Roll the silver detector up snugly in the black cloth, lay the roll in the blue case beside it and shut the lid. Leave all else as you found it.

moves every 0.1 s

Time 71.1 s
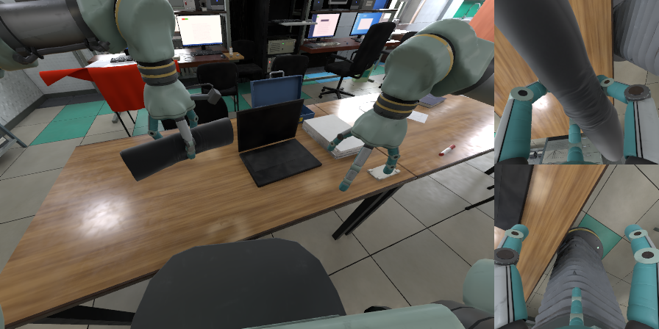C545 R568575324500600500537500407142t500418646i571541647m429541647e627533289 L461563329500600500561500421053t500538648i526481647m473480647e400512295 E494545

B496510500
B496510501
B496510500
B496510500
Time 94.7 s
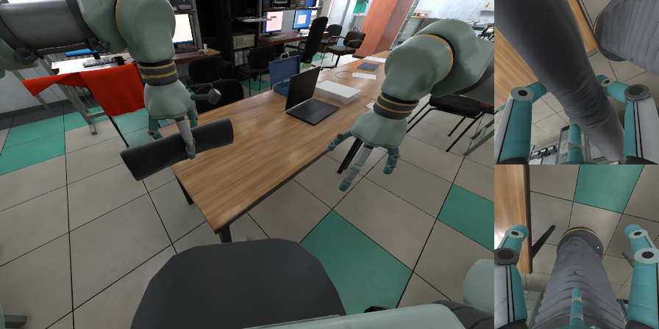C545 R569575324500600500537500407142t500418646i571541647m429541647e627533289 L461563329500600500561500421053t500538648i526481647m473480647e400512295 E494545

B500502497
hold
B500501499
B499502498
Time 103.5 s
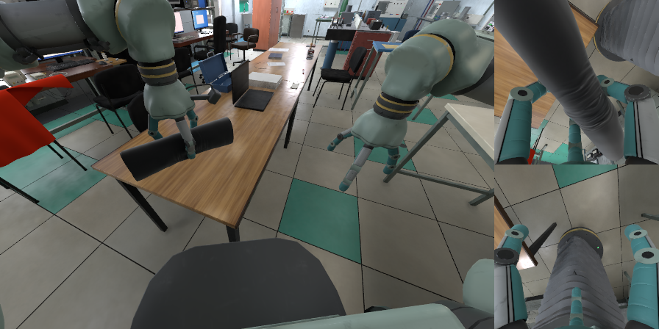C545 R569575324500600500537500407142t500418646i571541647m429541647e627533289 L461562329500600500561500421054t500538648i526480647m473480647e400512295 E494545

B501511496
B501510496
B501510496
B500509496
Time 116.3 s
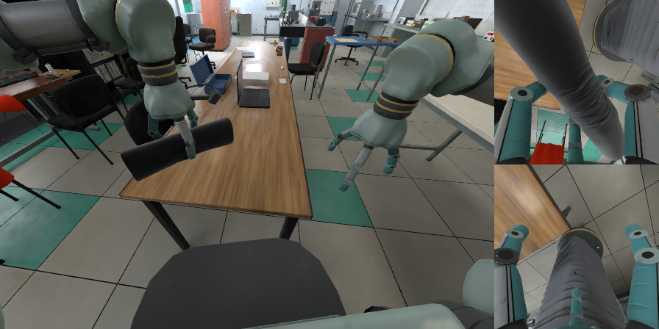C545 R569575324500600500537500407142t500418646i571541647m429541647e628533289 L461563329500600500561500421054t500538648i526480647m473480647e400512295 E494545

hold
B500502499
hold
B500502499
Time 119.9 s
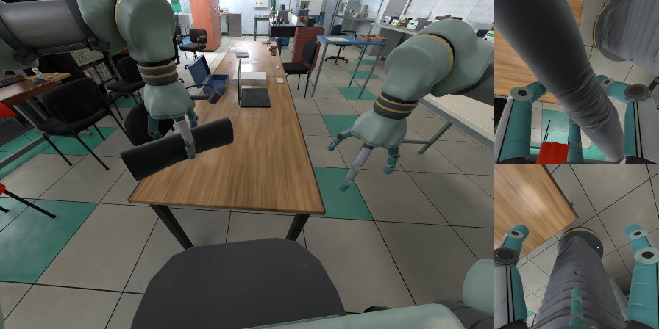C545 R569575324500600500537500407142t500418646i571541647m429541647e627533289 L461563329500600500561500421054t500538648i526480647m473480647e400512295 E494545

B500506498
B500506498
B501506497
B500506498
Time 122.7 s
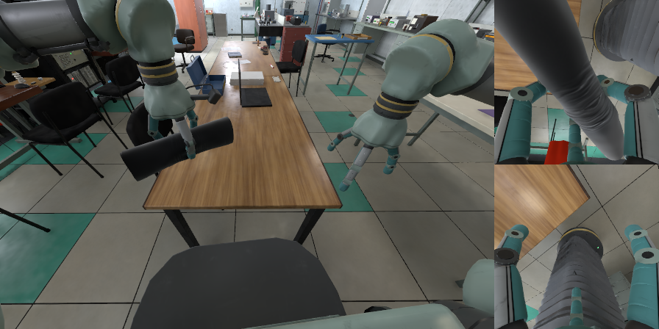C545 R569575324500600500537500407142t500418646i571541647m429541647e627533289 L461563329500600500561500421054t500538648i526480647m473480647e400512295 E494545

B501514494
B501514494
B501514494
B501515494
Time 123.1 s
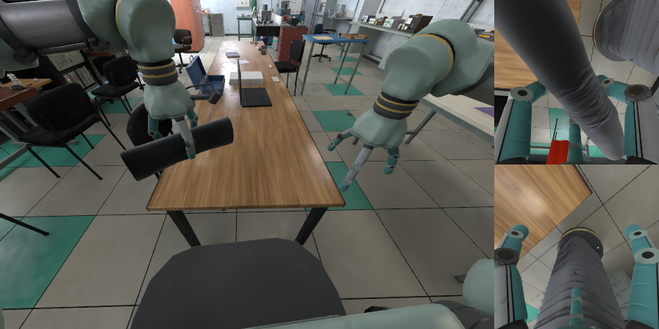C545 R569575324500600500537500407142t500418646i571541647m429541647e627533289 L461563329500600500561500421054t500538648i526480647m473480647e400512295 E494545

B501515494
B501515494
B501515493
B501515493
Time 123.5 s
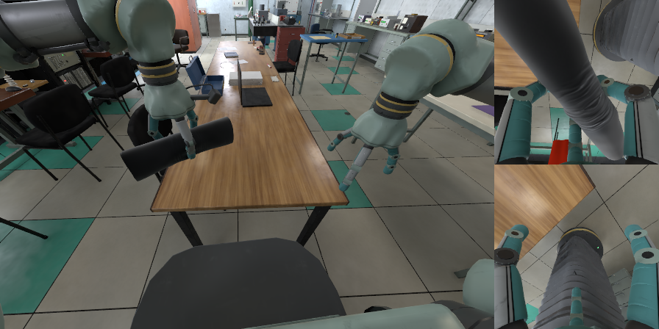C545 R569575324500600500537500407142t500418646i571541647m429541647e627533289 L461563329500600500561500421054t500538648i526480647m473480647e400512295 E494545

B502516493
B502516494
B501516493
B501516493
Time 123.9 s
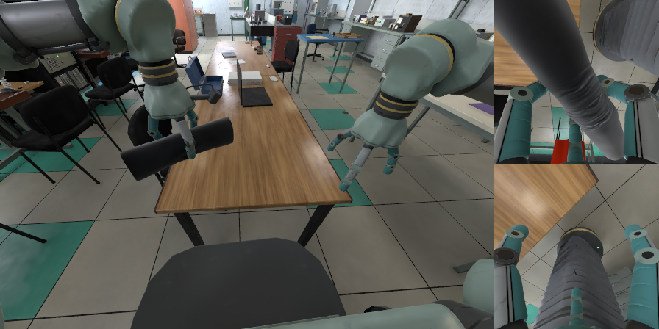C545 R569575324500600500537500407142t500418646i571541647m429541647e627533289 L461563329500600500561500421054t500538648i526480647m473480647e400512295 E494545

B501517493
B501517493
B501517493
B502517493
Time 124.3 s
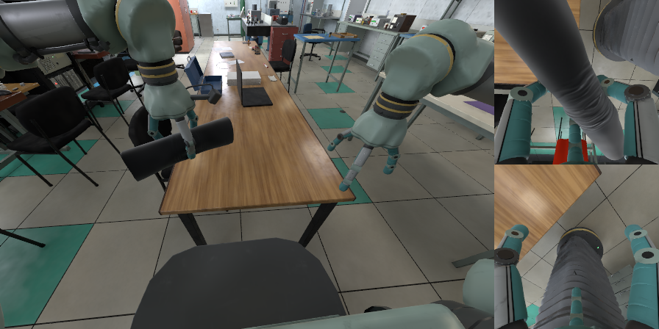C545 R569575324500600500537500407142t500418646i571541647m429541647e627533289 L461563329500600500561500421054t500538648i526480647m473480647e400512295 E494545

B502517493
B501517493
B501517493
B501518493
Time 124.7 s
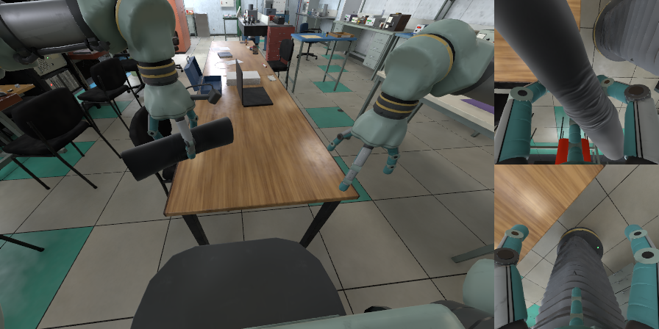C545 R569575324500600500537500407142t500418646i571541647m429541647e627533289 L461563329500600500561500421054t500538648i526480647m473480647e400512295 E494545

B502518492
B502518492
B502518492
B501518493
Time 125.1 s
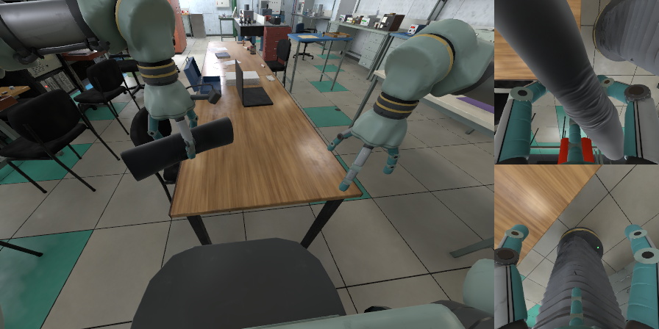C545 R569575324500600500537500407142t500418646i571541647m429541647e627533289 L461563329500600500561500421054t500538648i526480647m473480647e400512295 E494545

B501518492
B501518492
B502519492
B502519493
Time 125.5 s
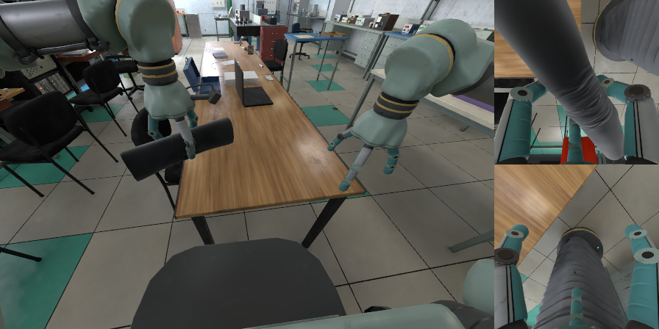C545 R569575324500600500537500407142t500418646i571541647m429541647e627533289 L461563329500600500561500421054t500538648i526480647m473480647e399512295 E494545

B502519492
B501519492
B501519492
B501519492
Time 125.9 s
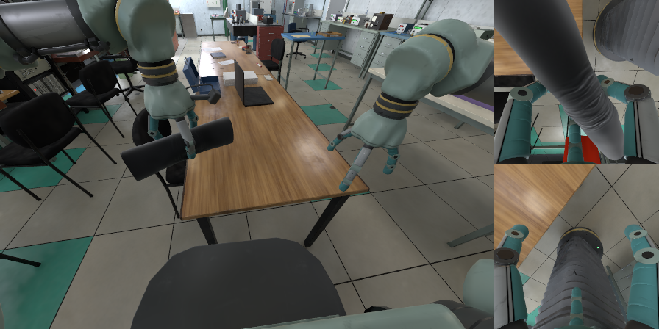C545 R569575324500600500537500407142t500418646i571541647m429541647e627533289 L461563329500600500561500421054t500538648i526480647m473480647e400512295 E494545

B502519492
B502519492
B502519492
B501519492
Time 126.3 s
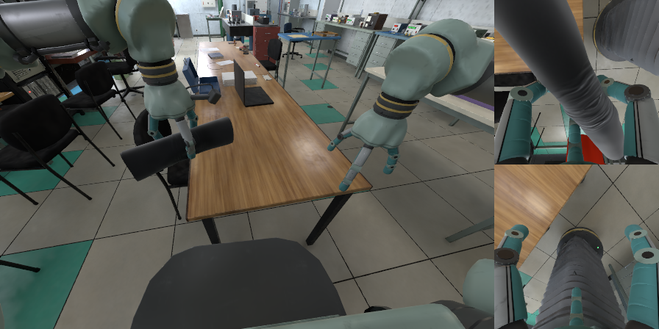C545 R569575324500600500537500407142t500418646i571541647m429541647e627533289 L461563329500600500561500421054t500538648i526480647m473480647e400512295 E494545

B501519492
B502519492
B502519492
B502519492
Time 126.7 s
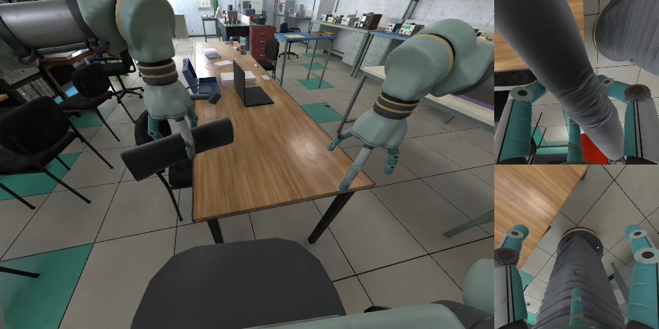C545 R569575324500600500537500407142t500418646i571541647m429541647e627533290 L461562329500600500561500421054t500538648i526480647m473480647e400512295 E494545

B501519492
B501519492
B501519492
B502519492
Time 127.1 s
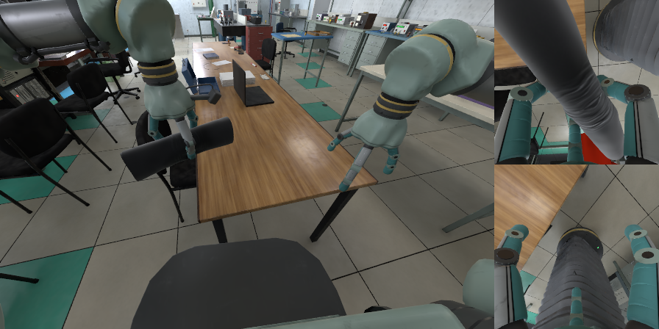C545 R569575324500600500537500407142t500418646i571541647m429541647e627533289 L461563329500600500561500421054t500538648i526480647m473480647e400512295 E494545

B502519492
B502519492
B502519492
B501519492
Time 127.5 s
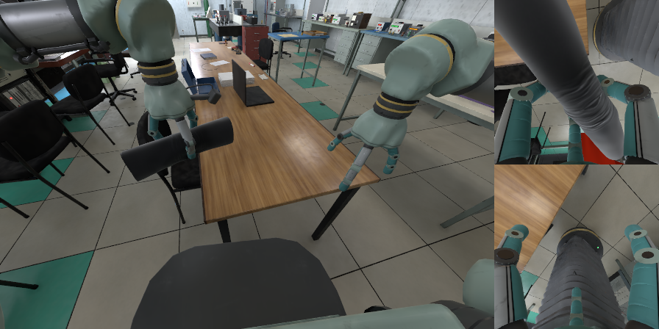C545 R569575324500600500537500407142t500418646i571541647m429541647e627533289 L461563329500600500561500421054t500538648i526480647m473480647e400512295 E494545

B501519492
B501519492
B502519492
B502519492
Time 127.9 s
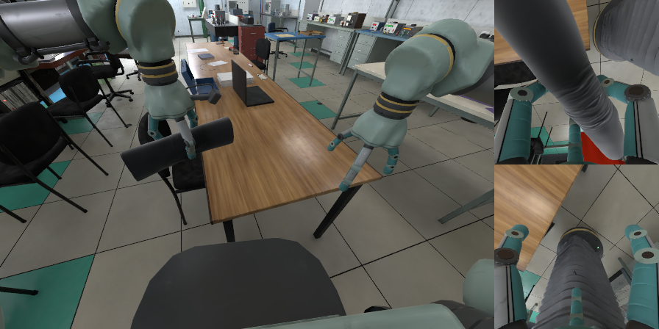C545 R569575324500600500537500407142t500418646i571541647m429541647e627533290 L461563329500600500561500421054t500538648i526480647m473480647e400512295 E494545

B502519492
B501519492
B501518492
B501518492
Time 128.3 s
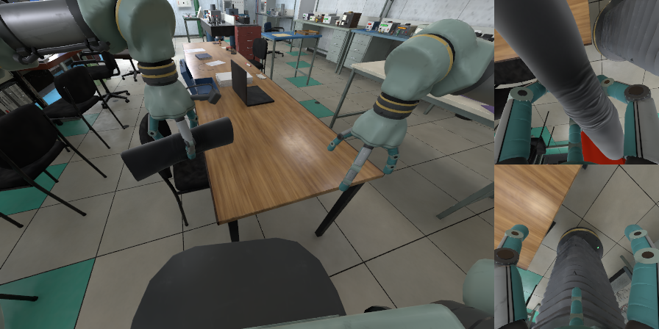C545 R569575324500600500537500407142t500418646i571541647m429541647e628533289 L461563329500600500561500421054t500538648i526480647m473480647e400512295 E494545

B502518493
B502519493
B502518493
B501518492
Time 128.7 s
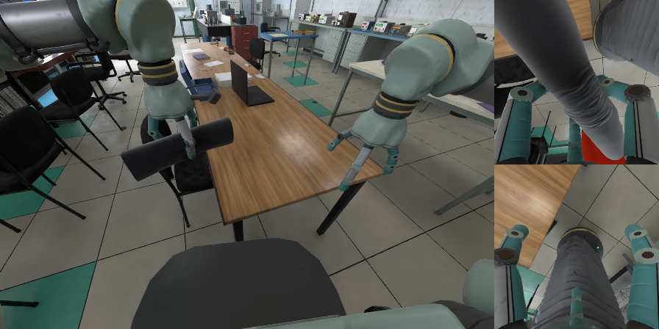C545 R569575324500600500537500407142t500418646i571541647m429541647e627533289 L461563329500600500561500421054t500538648i527480647m473480647e400512295 E494545

B501518492
B501518492
B502517493
B502517493
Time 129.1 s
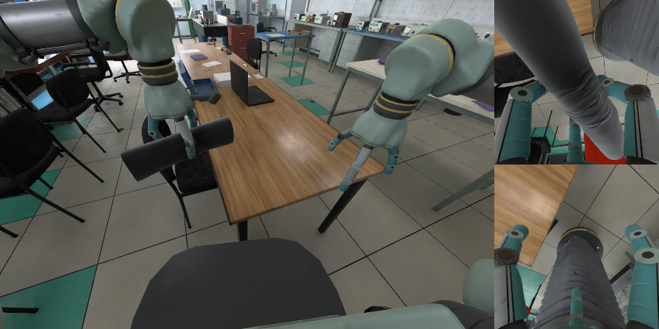C545 R569575324500600500537500407142t500418646i571541647m429541647e627533290 L461563329500600500561500421054t500538648i527480647m473480647e400512295 E494545

B501517493
B501517493
B501517493
B502517493
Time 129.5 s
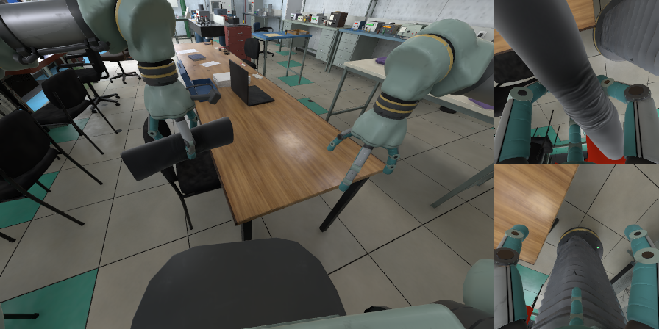C545 R569575324500600500537500407142t500418646i571541647m429541647e627533289 L461563329500600500561500421054t500538648i527480647m473480647e400512295 E494545

B501517493
B501516493
B501516493
B502516493
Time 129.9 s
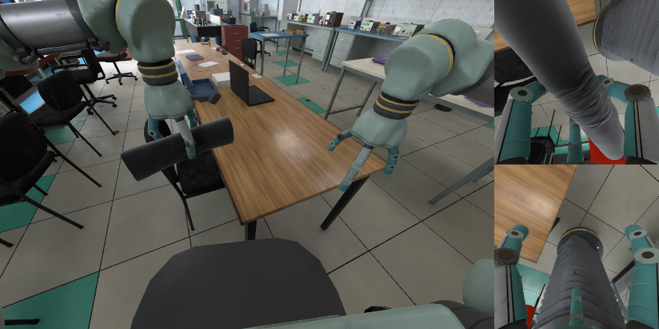C545 R569575324500600500537500407142t500418646i571541647m429541647e628533289 L461563329500600500561500421054t500538648i527480647m473480647e400512295 E494545

B502516493
B501515494
B501515494
B501515494
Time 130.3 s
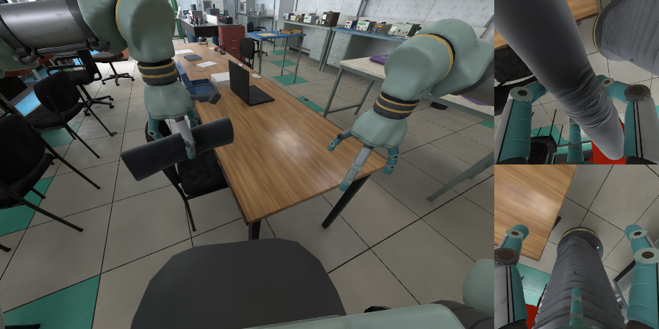C545 R569575324500600500537500407142t500418646i571541647m429541647e627533289 L461563329500600500561500421054t500538648i527480647m473480647e400512295 E494545

B501515493
B501515494
B501514494
B501514494
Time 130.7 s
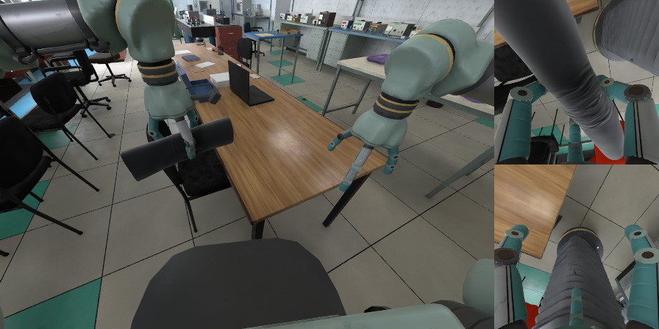C545 R569575324500600500537500407142t500418646i571541647m429541647e627533289 L461563329500600500561500421054t500538648i527480647m473480647e400512295 E494545

B501514494
B501514494
B501513495
B501513495
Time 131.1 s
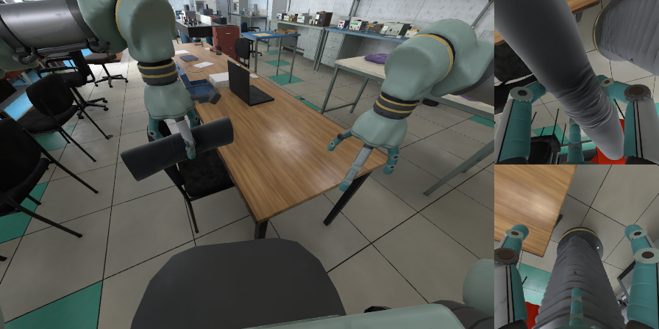C545 R569575324500600500537500407142t500418646i571541647m429541647e627533289 L461563329500600500561500421054t500538648i527480647m473480647e400512295 E494545

B501513495
B501513494
B501512495
B501512495
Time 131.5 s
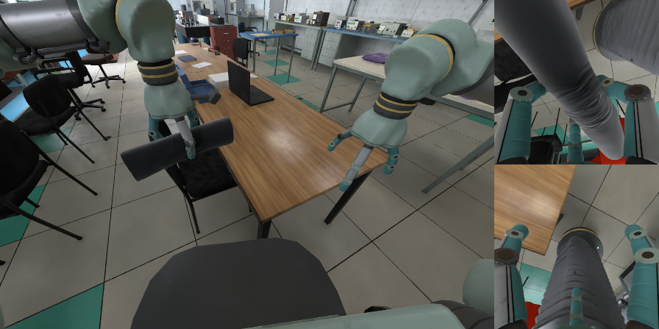C545 R569575324500600500537500407142t500418646i571541647m429541647e627533289 L461563329500600500561500421054t500538648i527480647m473480647e400512295 E494545

B501511495
B501511495
B501511495
B501511496
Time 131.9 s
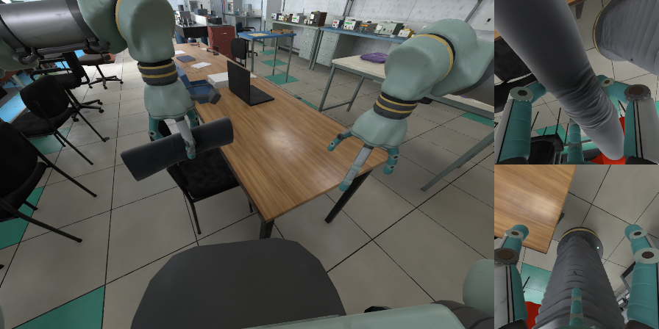C545 R568575324500600500537500407142t500418646i571541647m429541647e627533289 L461563329500600500561500421054t500538648i527480647m473480647e400512295 E494545

B501511496
B501510496
B501510495
B501509496
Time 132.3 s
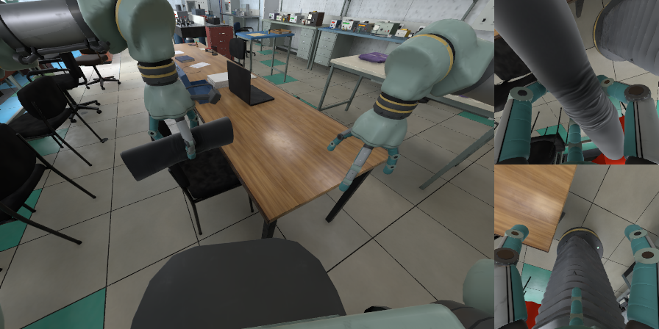C545 R569575324500600500537500407142t500418646i571541647m429541647e628533289 L461563329500600500561500421054t500538648i527480647m473480647e401512295 E494545

B501509496
B500509496
B500509496
B501508497
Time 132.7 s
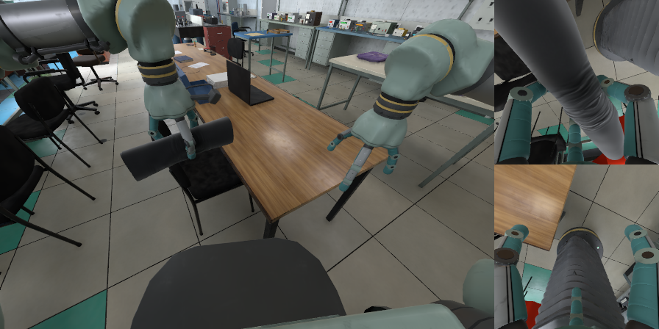C545 R569575324500600500537500407142t500418646i571541647m429541647e627533289 L461563329500600500561500421054t500538648i527480647m473480647e400512295 E494545

B501508497
B501508497
B500507497
B500507497
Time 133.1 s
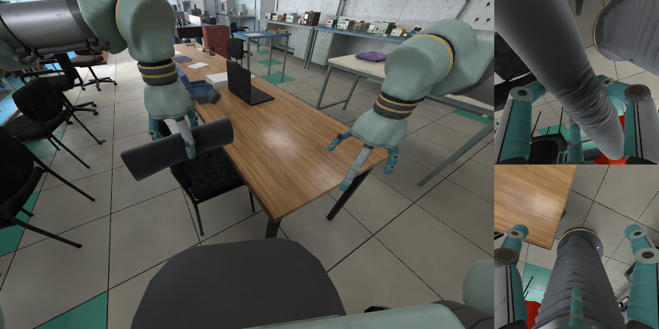C545 R569575324500600500537500407142t500418646i571541647m429541647e628533289 L461563329500600500561500421054t500538648i527480647m473480647e400512295 E494545

B500507497
B501506497
B501505498
B501505498
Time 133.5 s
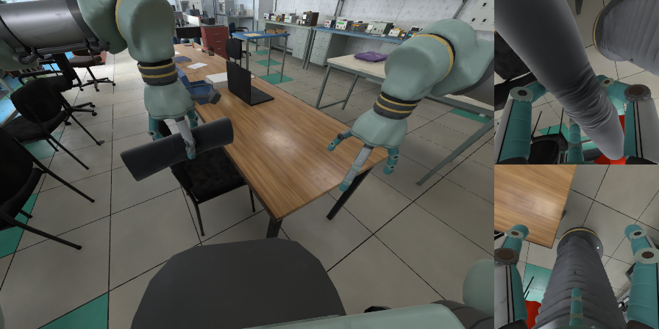C545 R569575324500600500537500407142t500418646i571541647m429541647e628533290 L461563329500600500561500421054t500538648i527480647m473480647e400512295 E494545

B500505498
B500505498
B500505498
B500504498
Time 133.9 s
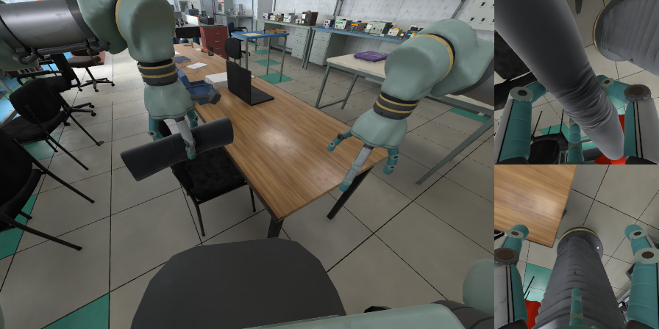C545 R569575324500600500537500407142t500418646i571541647m429541647e627533289 L461563329500600500561500421054t500538648i527480647m473480647e400512295 E494545

B500504498
B501503499
B501503499
B500503499
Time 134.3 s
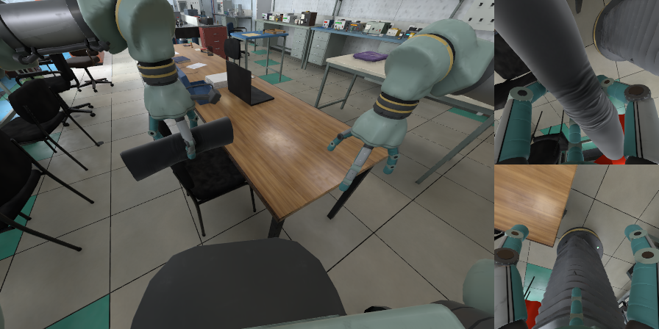C545 R569575324500600500537500407142t500418646i571541647m429541647e627533290 L461563329500600500561500421054t500538648i527480647m473480647e400512295 E494545

hold
B500502499
hold
hold
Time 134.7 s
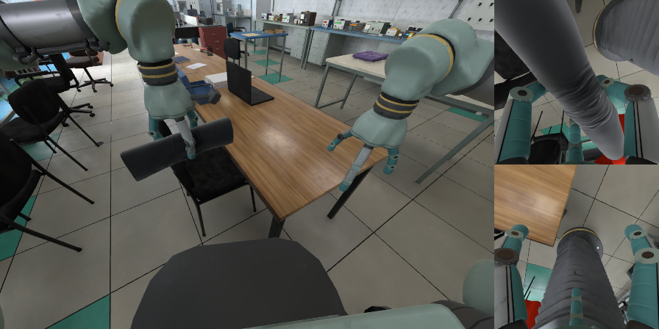C545 R569575324500600500537500407142t500418646i571541647m429541647e627533290 L461563329500600500561500421054t500538648i527480647m473480647e400512295 E494545

B500501500
hold
hold
B501501499
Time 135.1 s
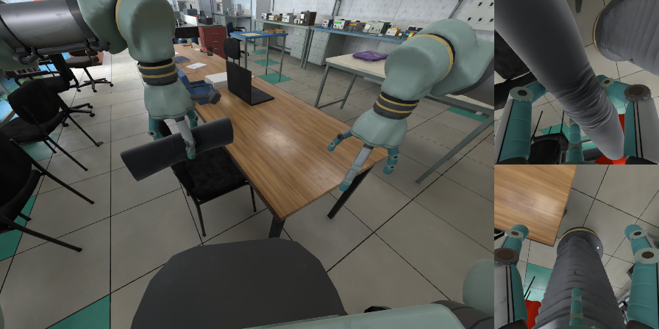C545 R569575324500600500537500407142t500418646i571541647m429541647e627533289 L461563329500600500561500421054t500538648i527480647m473480647e400512295 E494545

B501503498
B501505497
B501506497
B502507497
